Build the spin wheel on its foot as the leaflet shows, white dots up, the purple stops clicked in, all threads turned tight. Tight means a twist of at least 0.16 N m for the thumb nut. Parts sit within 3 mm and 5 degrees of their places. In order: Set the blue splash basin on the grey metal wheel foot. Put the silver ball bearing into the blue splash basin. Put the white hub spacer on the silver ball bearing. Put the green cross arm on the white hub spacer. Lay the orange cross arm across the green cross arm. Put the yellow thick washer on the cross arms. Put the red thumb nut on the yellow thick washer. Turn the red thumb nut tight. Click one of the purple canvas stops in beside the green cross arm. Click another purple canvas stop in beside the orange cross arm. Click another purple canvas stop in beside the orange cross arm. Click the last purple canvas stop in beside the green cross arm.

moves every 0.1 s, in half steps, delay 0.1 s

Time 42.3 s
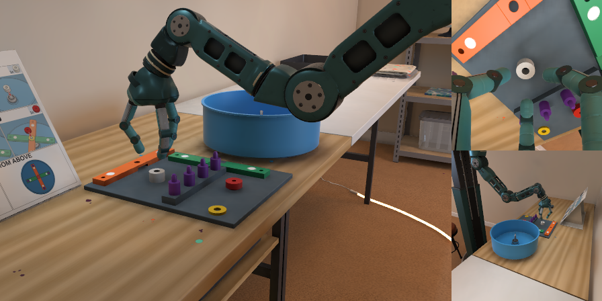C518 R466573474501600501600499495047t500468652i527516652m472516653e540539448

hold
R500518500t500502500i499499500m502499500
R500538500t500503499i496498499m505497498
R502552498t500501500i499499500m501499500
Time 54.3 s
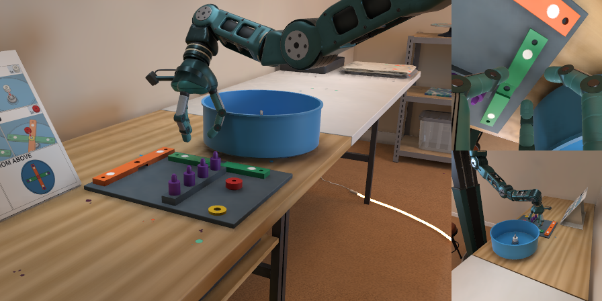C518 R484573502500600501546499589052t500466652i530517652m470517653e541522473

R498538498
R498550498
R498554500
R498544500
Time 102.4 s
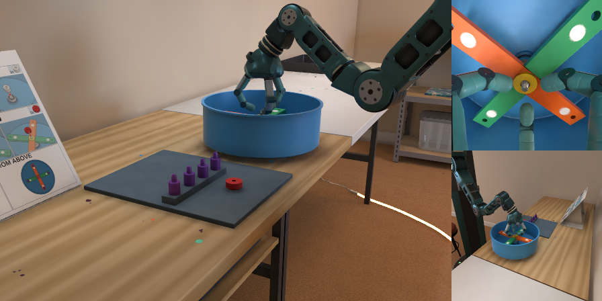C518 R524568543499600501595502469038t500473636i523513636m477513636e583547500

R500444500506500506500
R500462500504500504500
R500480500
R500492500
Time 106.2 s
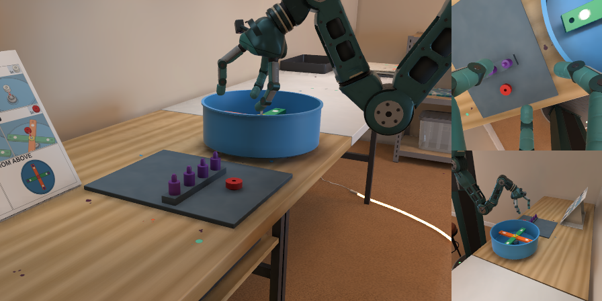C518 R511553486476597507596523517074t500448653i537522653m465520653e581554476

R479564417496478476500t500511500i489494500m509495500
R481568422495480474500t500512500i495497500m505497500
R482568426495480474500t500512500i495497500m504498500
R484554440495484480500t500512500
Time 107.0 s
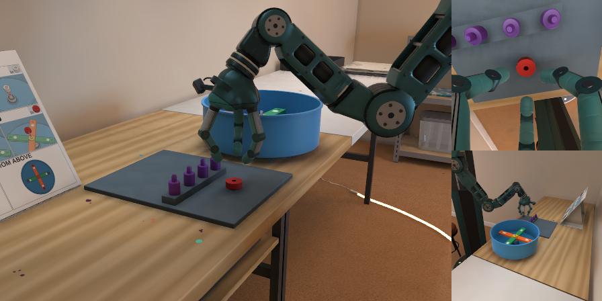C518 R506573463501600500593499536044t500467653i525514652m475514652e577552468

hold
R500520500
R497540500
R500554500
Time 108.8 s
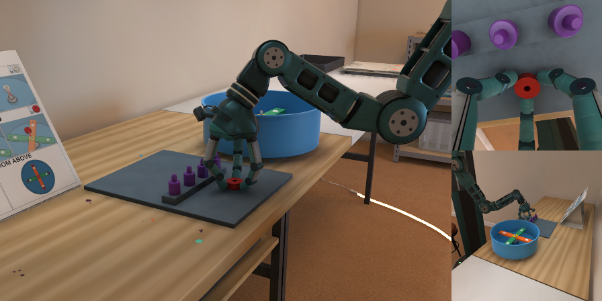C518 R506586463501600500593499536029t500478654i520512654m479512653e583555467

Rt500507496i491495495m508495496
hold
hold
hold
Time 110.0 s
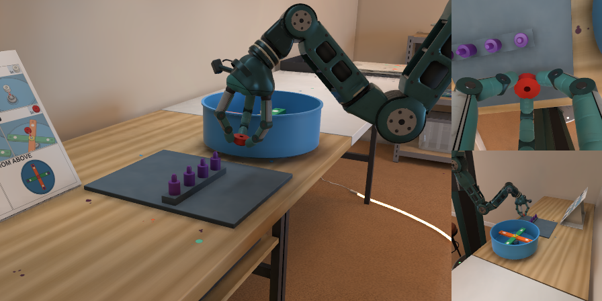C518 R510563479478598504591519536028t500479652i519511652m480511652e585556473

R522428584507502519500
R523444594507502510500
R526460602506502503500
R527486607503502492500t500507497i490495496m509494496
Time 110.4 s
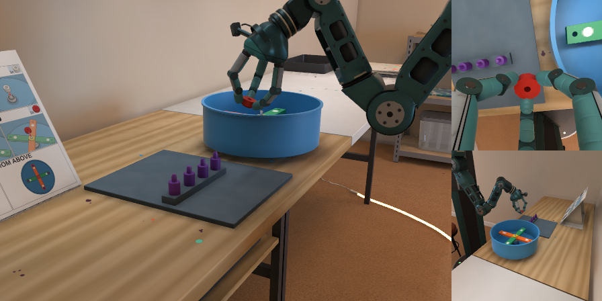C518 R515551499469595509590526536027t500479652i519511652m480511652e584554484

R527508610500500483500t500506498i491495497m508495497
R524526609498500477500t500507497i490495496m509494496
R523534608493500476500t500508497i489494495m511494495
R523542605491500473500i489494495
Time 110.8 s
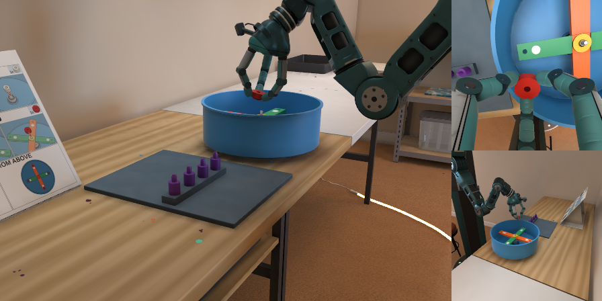C518 R521555522483598507592513536028t500479652i519511653m480511652e583548496

R523544597491500473500
R519536578492500477500i489494495
R514526556495500486500
R506514527499500493500
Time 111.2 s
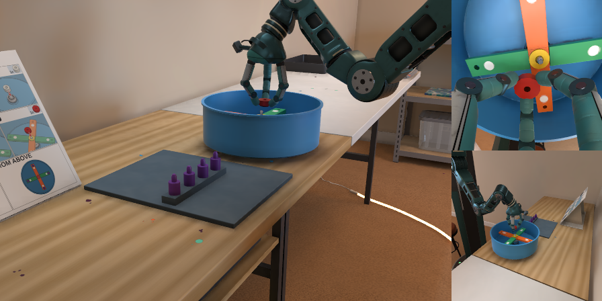C518 R525563538500600500593500536027t500479652i519511653m480511652e581542506

R501504507500500497500t500507497i490495496m510494496
Rt500506498i492496497m508495497
hold
R500500500
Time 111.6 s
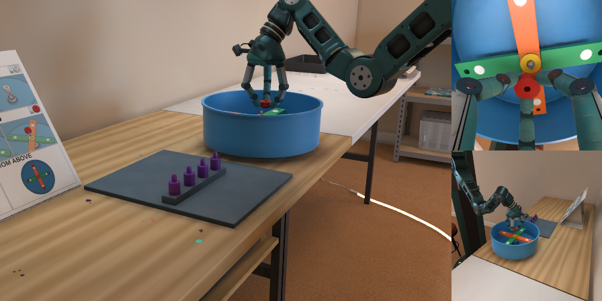C518 R526563539501600500593499536028t500479653i519511653m480512652e581542507

Rm508495496
R497502506
R490504518
R487506521500500503500
R491510517
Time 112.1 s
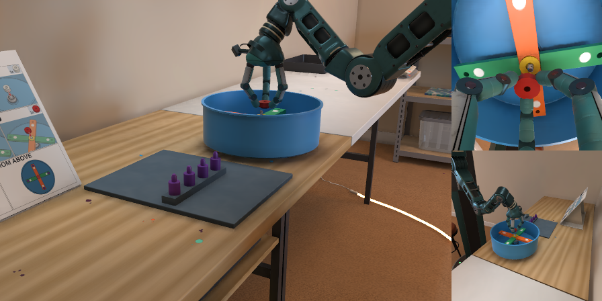C518 R524564542501600500593499536028t500479653i519511653m480511652e580540508

R496510510
hold
hold
hold
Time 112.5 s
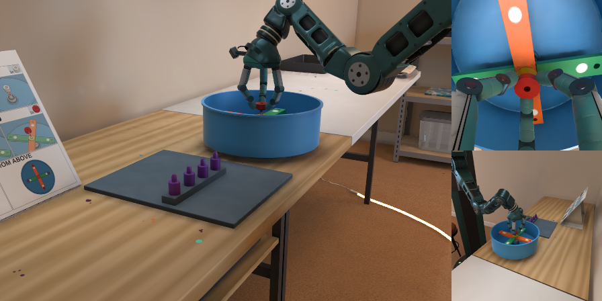C518 R523565543500600500593500536028t500479653i519511653m480511652e580540509

R500502500
R499508499
R500512497501500499500
R500512497
R500510500
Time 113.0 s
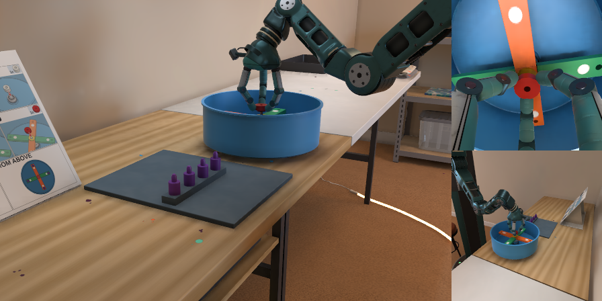C518 R523567543500600500593500536028t500479653i519511653m480511652e581541508

R500510500
R500508500
R500504500
Rt500507497i490495495m510494496
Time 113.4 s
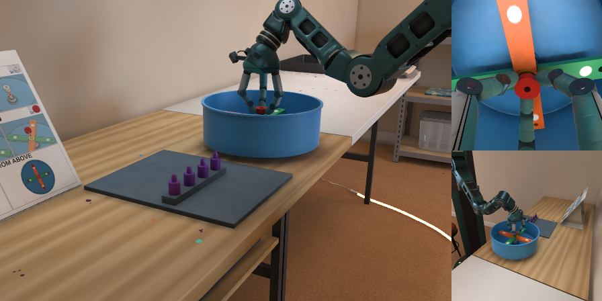C518 R523568543500600501593500536028t500479652i519511653m480511652e581541508

Rt500508497i489494495
Rt500507497i490495496m509494496
Rt500502499i497498499m503498499
Rt500499500i501500500m499500500
Rt500499500i501501500m499501500
Rt500498500i502501500m498501500
Rt500497500i502501500m498501500
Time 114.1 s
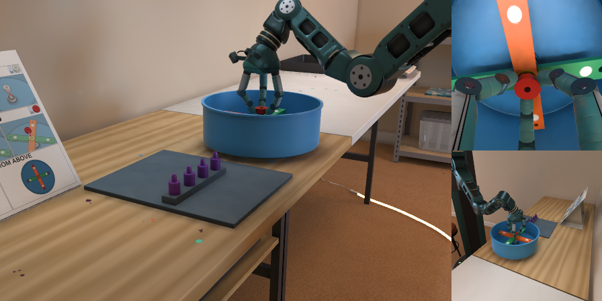C518 R523569543500600501593500536031t500477652i521512653m478512652e581541508

Rt500494500i505503500m496503500
Rt500489500i509505500m491505500
Rt500486500i512507500m487507500
Rt500483500i514508500m484509500
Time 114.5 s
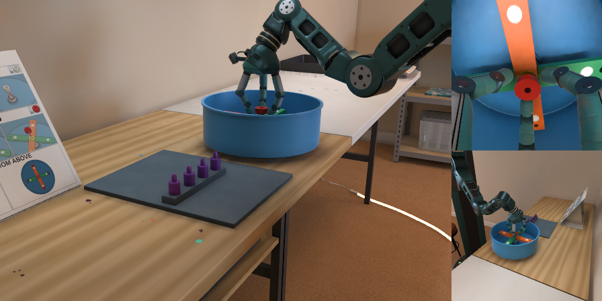C518 R523569543500600501593500536051t500466653i529517653m471517652e581541507

Rt500487500i511507500
Rm494503500
hold
hold
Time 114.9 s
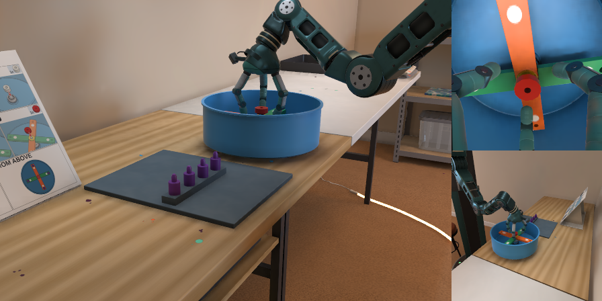C518 R523569543500600501593500536076t500454653i540523653m460523652e581541508

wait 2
R515500505
R531500509499502499500
R538500511
R534500512
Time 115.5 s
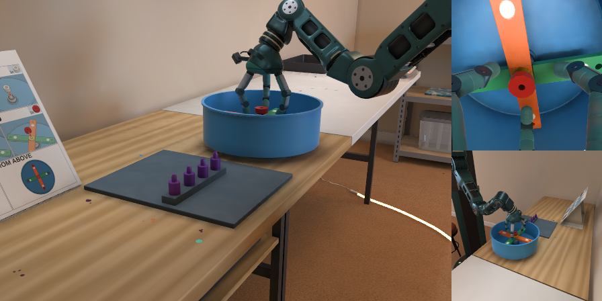C518 R527569544501600500594499535076t500454653i540523653m460523652e583543508

R519500517
R505502523t500503500
R504502527
R509500527500500500500t500507499
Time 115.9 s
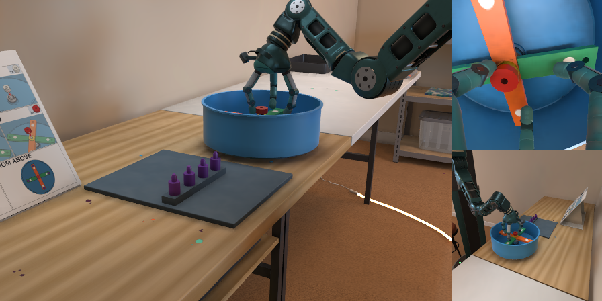C518 R530569548501600500594500535079t500449653i540523653m460523652e584542510

R514500523
R518500516t500509499
R521500508
R523500501t500509499
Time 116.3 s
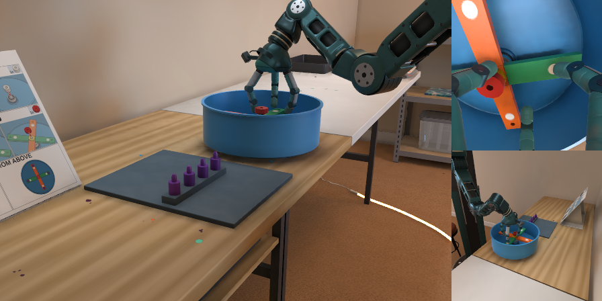C518 R532569552500600500594500535078t500451653i540523653m460523652e586541512

R523500492
R523498486
R520498478t500501500
R516500473t500498500
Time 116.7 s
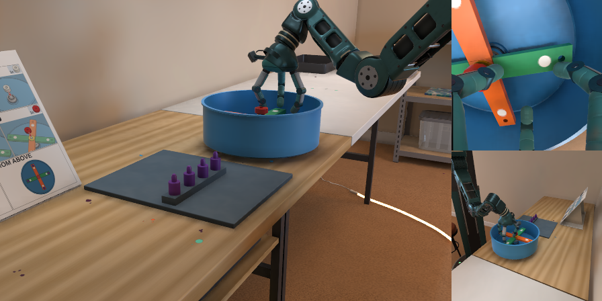C518 R537569552500600500594500534071t500460651i540523653m460523652e588544511

R508502470t500495501
R502502470t500493501
R496502470t500491501
R492502474t500490502
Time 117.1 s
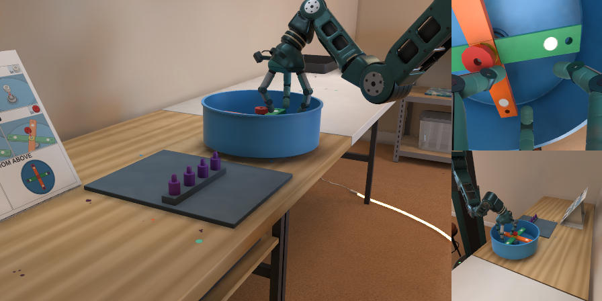C518 R539569546500600500594500535071t500461651i540523653m460523652e590546508

R485502478t500489502
R479502484t500489501
R476502492t500490501
R475500499
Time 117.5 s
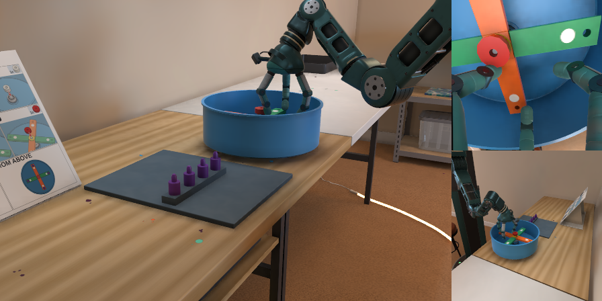C518 R537569542500600500593500536076t500453653i540523653m460523652e588547506

R476500506
R477500511
R481500518t500499500
R485500522t500501499
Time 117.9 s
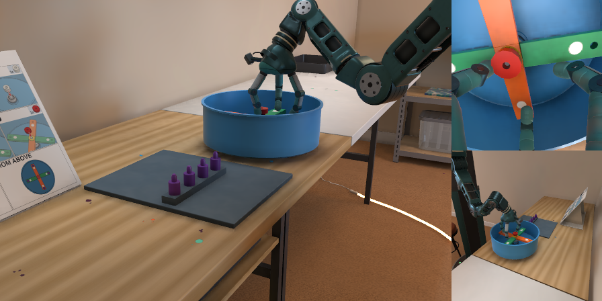C518 R532569543501600500593500536080t500448653i540523653m460523652e586544507

R491500525t500503499
R497500525t500505499
R502498526t500506500
R508500523t500507500
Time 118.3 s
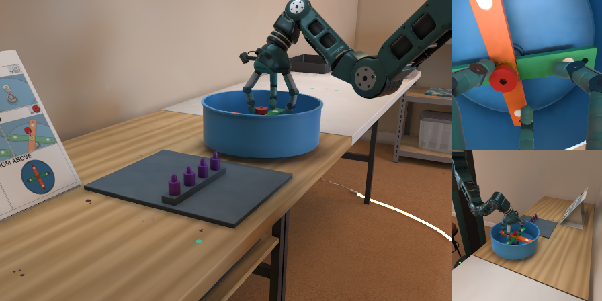C518 R530569548501600500593500536080t500447652i540523653m460523652e584542510

R511500520t500508500
R517500515t500509499
R521500508
R525500501t500508499
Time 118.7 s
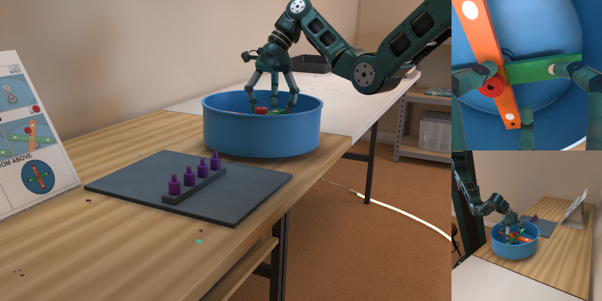C518 R532569552500600500594500535077t500451653i540523653m460523652e586541512

R526500492
R523500484
R519500476
R516500471t500499500
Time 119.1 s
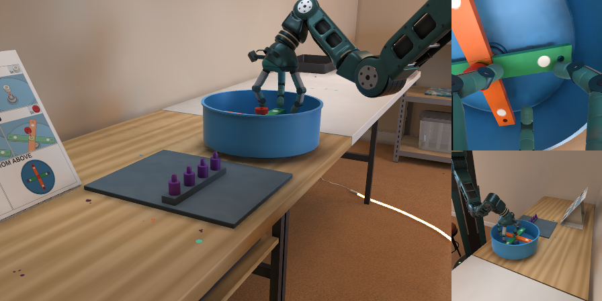C518 R537569552500600500594500534072t500460652i540523653m460523652e588543511

R509502469t500496501
R504502469t500494501
R499502470t500492501
R494502473t500490502
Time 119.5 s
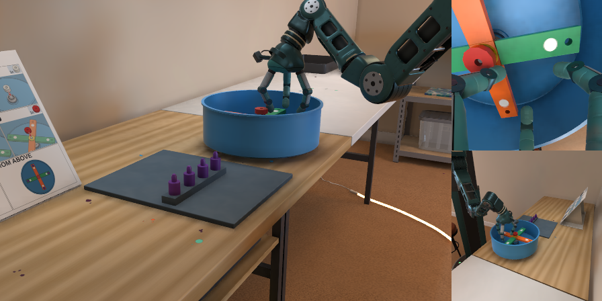C518 R539568546500600500594500535071t500462651i540523653m460523652e590546508

R486502477t500489502
R481502483t500489502
R476502490t500489501
R475502497t500490500
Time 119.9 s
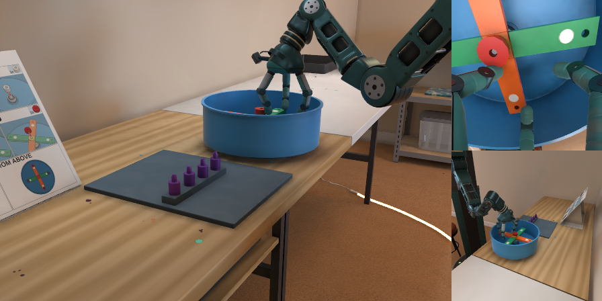C518 R537569542500600500593500535075t500455653i540523653m460523652e588547506

R476502504
R478500512t500496500
R481500518t500499500
R485500522t500502500
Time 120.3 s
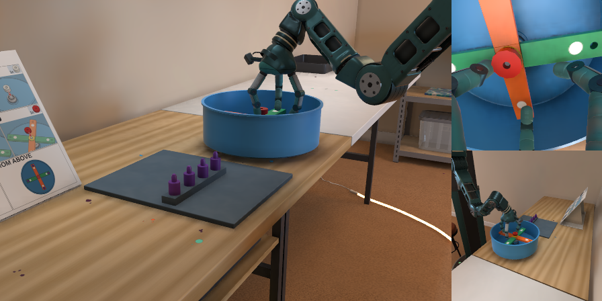C518 R532569543501600500593500536081t500447653i540523653m460523652e586544508

R492500530t500504500
R496500537t500505500
R495500532t500506500
R492500518t500507500
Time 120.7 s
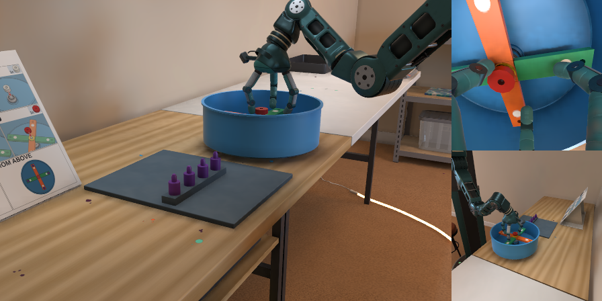C518 R530569550501600500593500536080t500448653i540523653m460523652e584541512

R487500498t500505499
R483500480t500502500
R488500467
R495500463
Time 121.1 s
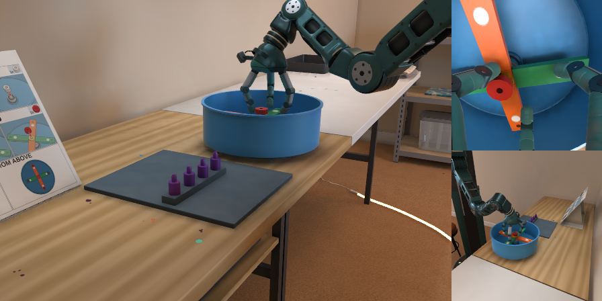C518 R527569549500600500594500535076t500454652i540523653m460523652e583541510

R501500475
hold
R501500499
hold
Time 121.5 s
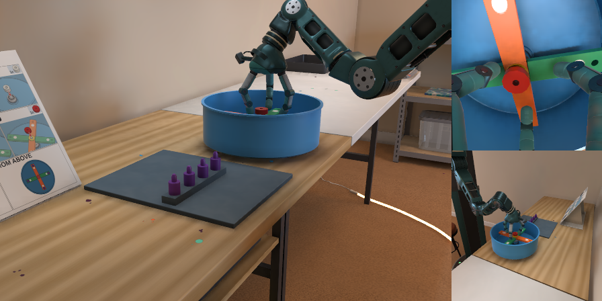C518 R527569544500600500594500535076t500454653i540523653m460523652e583543508

R501500499
R512500486
R523500475
R529500478
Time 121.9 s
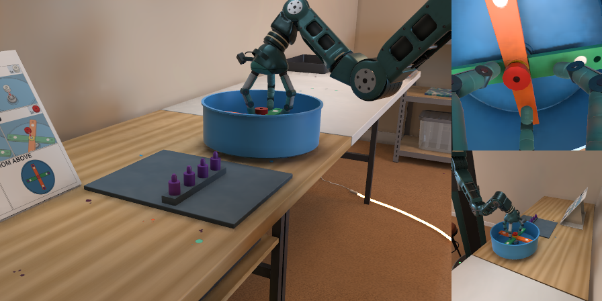C518 R530569542500600500594500535076t500454653i540523653m460523652e585545506

R527498491
R518500505
R507502516
R495500527
